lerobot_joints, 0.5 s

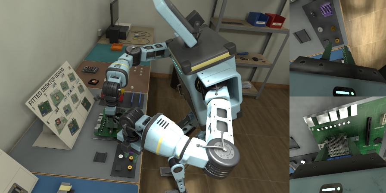R joints 114 -10 -100 61 -87 80 -97, 508 115 54, 0 0 -100, -20 -98 0, 57. L joints 92 72 -66 115 84 -94 89, 432 384 96, -1 0 -100, -74 67 1, 34. Torso joints 417. Base. Camera 492 896 764, -15 -81 -57, -99 14 7
{"right_j1.pos": 113.6, "right_j2.pos": -10.5, "right_j3.pos": -100.4, "right_j4.pos": 60.8, "right_j5.pos": -86.6, "right_j6.pos": 80.3, "right_j7.pos": -97.0, "right_grip.pos": 52, "left_j1.pos": 91.7, "left_j2.pos": 72.3, "left_j3.pos": -66.3, "left_j4.pos": 114.6, "left_j5.pos": 84.1, "left_j6.pos": -94.2, "left_j7.pos": 88.6, "left_grip.pos": 31, "t1.pos": 417.4, "forward.pos": 0.0, "left.pos": 0.0, "turn_left.pos": 0.0}

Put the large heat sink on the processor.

{"right_j1.pos": 113.4, "right_j2.pos": -10.6, "right_j3.pos": -100.5, "right_j4.pos": 60.7, "right_j5.pos": -86.7, "right_j6.pos": 80.1, "right_j7.pos": -97.1, "right_grip.pos": 61, "left_j1.pos": 91.7, "left_j2.pos": 72.3, "left_j3.pos": -66.3, "left_j4.pos": 114.6, "left_j5.pos": 84.1, "left_j6.pos": -94.2, "left_j7.pos": 88.5, "left_grip.pos": 31, "t1.pos": 417.4, "forward.pos": -0.1, "left.pos": 0.1, "turn_left.pos": 0.0}
